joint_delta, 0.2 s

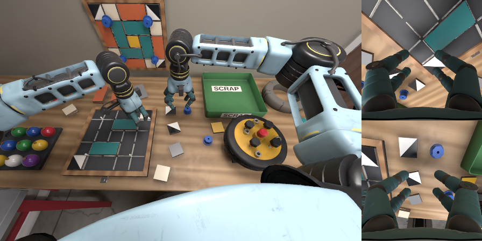R joints 93 35 -91 103 -88 90 -15, 458 -97 125, 1 1 -100, -14 -99 -1, 42, tips 19 -29 131, 19 29 131, -19 29 131, -19 -29 131. L joints 89 32 -91 102 89 -89 -79, 450 82 96, -1 0 -100, 86 51 -1, 43, tips 19 30 131, 19 -29 131, -19 -29 131, -19 29 131. Torso joints 692. Base. Head -14 57. Camera 122 -17 528, 52 -13 -84, -25 -97 0

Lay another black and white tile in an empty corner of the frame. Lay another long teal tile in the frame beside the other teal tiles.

R523667513614529532409499t500500500i500500500m500500500r500500500 L484321500308484511747501t500500500m500500500r500500500 T503 B500500500 E501500
